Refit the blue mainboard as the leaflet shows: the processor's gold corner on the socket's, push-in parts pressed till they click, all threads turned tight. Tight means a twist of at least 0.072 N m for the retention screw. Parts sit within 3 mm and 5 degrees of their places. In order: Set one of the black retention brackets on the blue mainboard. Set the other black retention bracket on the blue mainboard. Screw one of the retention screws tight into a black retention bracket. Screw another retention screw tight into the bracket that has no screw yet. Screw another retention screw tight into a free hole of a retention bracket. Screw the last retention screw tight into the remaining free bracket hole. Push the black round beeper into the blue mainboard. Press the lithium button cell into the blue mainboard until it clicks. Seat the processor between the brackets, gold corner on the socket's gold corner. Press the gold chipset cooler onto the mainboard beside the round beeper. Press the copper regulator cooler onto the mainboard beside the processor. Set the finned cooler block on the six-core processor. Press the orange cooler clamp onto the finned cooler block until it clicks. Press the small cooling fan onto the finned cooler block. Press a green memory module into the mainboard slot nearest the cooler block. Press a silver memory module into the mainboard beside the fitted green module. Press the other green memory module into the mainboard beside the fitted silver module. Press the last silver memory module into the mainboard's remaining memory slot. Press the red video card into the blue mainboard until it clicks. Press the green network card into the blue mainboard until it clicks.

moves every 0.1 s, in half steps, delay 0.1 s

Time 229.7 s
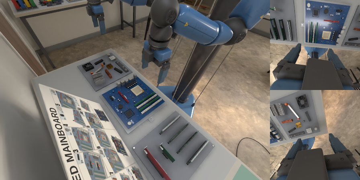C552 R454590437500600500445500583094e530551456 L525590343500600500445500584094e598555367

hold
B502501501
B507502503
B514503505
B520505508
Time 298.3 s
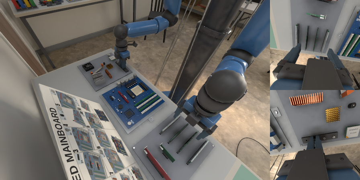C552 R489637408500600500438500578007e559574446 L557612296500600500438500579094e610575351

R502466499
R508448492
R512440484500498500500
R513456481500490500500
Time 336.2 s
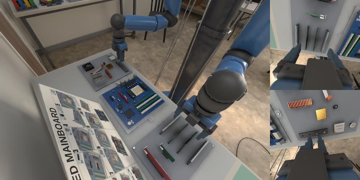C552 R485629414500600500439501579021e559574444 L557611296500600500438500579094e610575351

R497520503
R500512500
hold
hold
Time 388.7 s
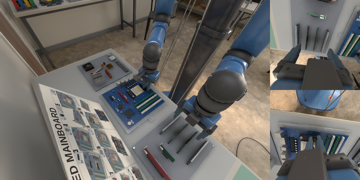C552 R525634360500600500587500450015e546575437 L557612296500600500438500579094e610575351

hold
R500500500
R500500500500500500485
hold
R500500500
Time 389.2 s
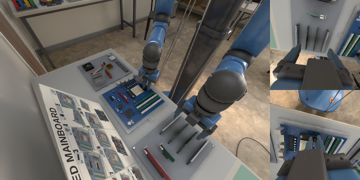C552 R525633360500600500589500454009e546575437 L557612296500600500438500579094e610575351

hold
R500500500500508500500
R500500500500548500500
R500500500500588500500
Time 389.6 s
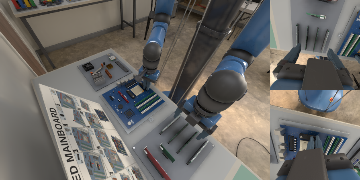C552 R525633360500600500581500441008e546575437 L557612296500600500438500579094e610575351

R500500500500606500500
R500500500500610500500
R500500500500610500500
R500500500500608500500
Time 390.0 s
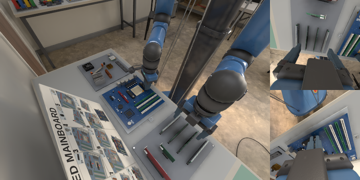C552 R525633360500600500512500401008e546575437 L557612296500600500438500579094e610575351

R500500500500608500500
R500500500500610500500
R500500500500610500500
R500500500500610500500
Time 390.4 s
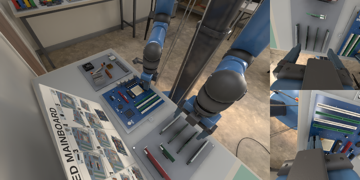C552 R525633360499600500443500418008e546575437 L557612296500600500438500579094e610575351

R500500500499610498500
R500500500499610498500
R500500500500610500500
R500500500500610500500
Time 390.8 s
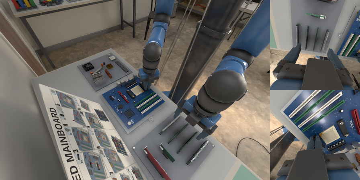C552 R525634360500600500400500498008e546575437 L557612296500600500438500579094e610575351

R500500500500610500500
R500500500500610500500
R500500500500610500500
R500500500500610500500
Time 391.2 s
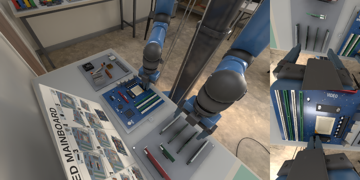C552 R525634360500600500431500573008e546575437 L557612296500600500438500579094e610575351

R500500500500608500500
R500500500500610500500
R500500500500610500500
R500500500500610500500
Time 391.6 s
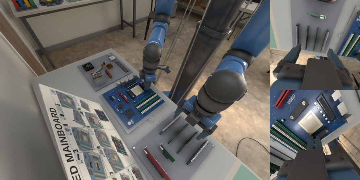C552 R525634360500600500497500600008e546575437 L557612296500600500438500579094e610575351

R500500500498610501500
R500500500498610501500
R500498500500610500500
R500498500500610500500
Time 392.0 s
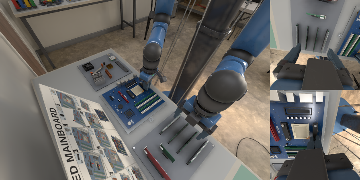C552 R525634360500600500579500561008e546575437 L557612296500600500438500579094e610575351

R500498500500610500500
R500498500500602500510
R500498500500562500507
R500498500500522500500
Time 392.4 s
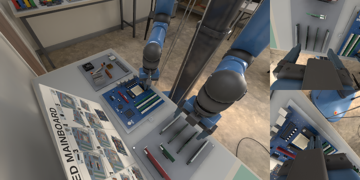C552 R525634360500600500600500498008e546575437 L557612296500600500438500579094e610575351

hold
hold
hold
R500500500500492500500
R500500500500454500500
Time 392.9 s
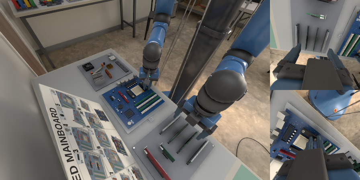C552 R525633360500600500600500497015e546575437 L557612296500600500438500579094e610575351

R500500500500412500500
R500500500500394500500
R500500500500390500500
R501500502500390500500
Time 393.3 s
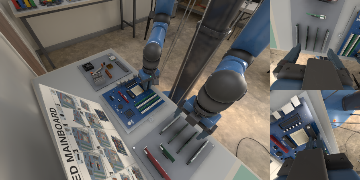C552 R525634360500600500582500558015e546575437 L557612296500600500438500579094e610575351

R501500502500390500500
R500500500500390500500
R500500500500390500500
R500498500500390500500
